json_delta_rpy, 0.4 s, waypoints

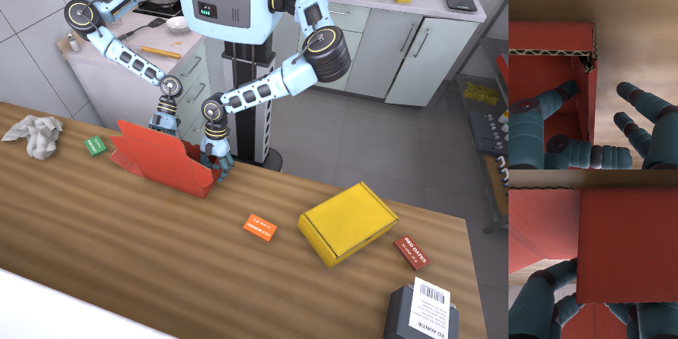R 467 -100 49, 73 1 -69, 0 100 1, 0, tips 17 -4 130, 19 9 130, -19 6 130, -19 -3 128. L 473 116 49, 31 0 -95, 0 100 0, 37, tips 18 31 131, 19 -22 133, -19 22 85, -19 31 131. Base. Camera 911 418 730, -58 -22 -79, -37 93 1

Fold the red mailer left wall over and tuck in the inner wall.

{"right": {"position": {"x": -0.3, "y": -0.4, "z": -4.1}, "rotation": {"roll": -0.2, "pitch": 0.6, "yaw": 0.0}, "thumb": {"thumb_x": 0.6, "thumb_y": 25.7, "thumb_z": -18.7}, "index": {"index_x": 1.0, "index_y": -38.0, "index_z": -31.0}, "middle": {"middle_x": 0.0, "middle_y": -37.1, "middle_z": -30.1}, "ring": {"ring_x": 0.0, "ring_y": 32.6, "ring_z": -26.6}}, "left": {"position": {"x": 1.0, "y": 0.7, "z": -13.2}, "rotation": {"roll": 2.2, "pitch": 0.3, "yaw": 0.5}, "grip": 0.18, "thumb": {"thumb_x": -0.4, "thumb_y": 0.4, "thumb_z": -0.4}, "index": {"index_x": 0.0, "index_y": 11.9, "index_z": -2.9}, "middle": {"middle_x": 0.0, "middle_y": 0.1, "middle_z": -0.2}, "ring": {"ring_x": 0.0, "ring_y": -0.5, "ring_z": 0.0}}, "base": {"forward": 0.0, "left": 0.1, "turn_left": 0.0}}
